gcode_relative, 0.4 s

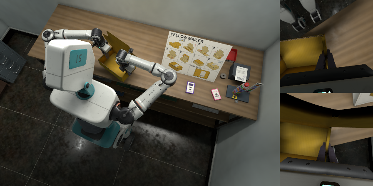R 372 -79 907, 8 -2 -100, -27 -96 0, 9. L 435 138 905, 3 -1 -100, 27 96 0, 9. Base. Camera -84 -420 2035, 29 17 -94, 41 -91 -4

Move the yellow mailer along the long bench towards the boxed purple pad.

T1 G91 G1 X0.0 Y0.0 Z0.0 A0.0 B0.0 C0.0 S0.0
T2 G91 G1 X-0.2 Y0.4 Z0.3 A0.0 B0.0 C0.0 S0.0
M100 (base) -1.4 0.0 -4.1
